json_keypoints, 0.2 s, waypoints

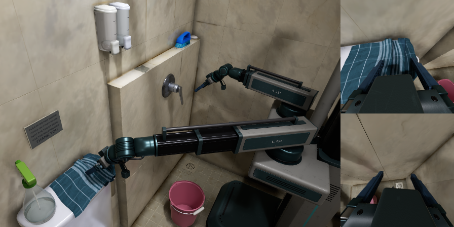R 606 -286 828, 63 -13 -77, -21 -98 0, 80. L 695 587 832, 66 -4 -75, -6 -100 1, 80. Camera 154 1061 1565, 36 -74 -56, -88 -48 7
{"right": {"points": [530.4, -270.1, 919.9, 616.2, -236.7, 828.1, 595.7, -334.5, 827.7]}, "left": {"points": [615.7, 592.4, 921.5, 692.3, 537.5, 831.9, 697.9, 637.4, 831.4]}}

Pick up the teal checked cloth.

{"right": {"points": [530.4, -270.0, 919.9, 616.3, -236.6, 828.1, 595.7, -334.5, 827.8]}, "left": {"points": [618.4, 592.5, 918.2, 692.5, 537.6, 826.6, 698.0, 637.5, 825.7]}}
